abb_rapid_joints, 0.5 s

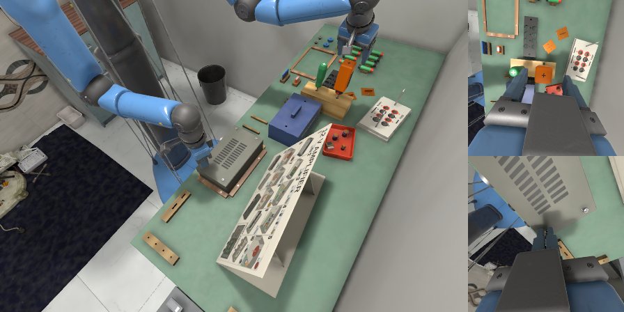R joints -11 -5 103 0 -98 -55, 396 -153 98, 0 0 -100, 91 -41 -1, 8. L joints 8 36 73 -22 -103 71, 633 376 263, 2 37 -93, 100 -8 -1, 71. Torso joints 816. Base. Camera 785 -396 780, -39 39 -83, 80 59 -9
T_ROB_R: MoveAbsJ [-11.0,-5.3,103.1,0.2,-97.9,-54.9], vmax, fine, tool0;
T_ROB_R: g_MoveTo 7.6;
T_ROB_L: MoveAbsJ [8.2,35.6,72.6,-21.7,-102.9,71.5], vmax, fine, tool0;
T_ROB_L: g_MoveTo 70.9;
Set_torso [816.4];
Set_base [0.0,0.0,0.0];

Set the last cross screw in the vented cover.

T_ROB_R: g_MoveTo 0.0;
T_ROB_L: MoveAbsJ [8.5,36.3,70.9,-21.8,-102.5,74.8], vmax, fine, tool0;
